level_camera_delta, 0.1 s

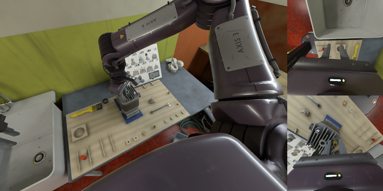R -105 454 348, 1 100 0, -34 1 -94, 22. L -516 444 126, 0 100 0, -36 0 93, 30. Base. Head -28 52. Camera 1496, 0 79 61, 100 0 0

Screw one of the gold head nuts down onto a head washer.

R500501500500444500500 L500500500500500500500 B500500500
